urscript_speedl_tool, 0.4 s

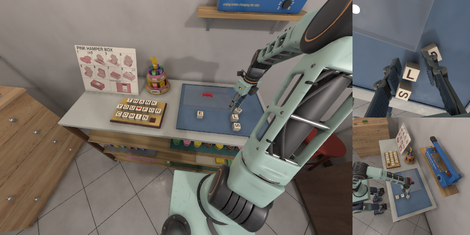R 349 526 470, -1 100 0, 89 1 45, 43. Base. Camera 1431, 0 81 59, 100 0 0

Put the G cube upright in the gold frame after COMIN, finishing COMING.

speedl(in_tool([-0.037, 0.094, 0.021, -0.01, -0.01, -0.41]), a=5)
rq_move(175)
set_base([0.000, 0.000, 0.000])
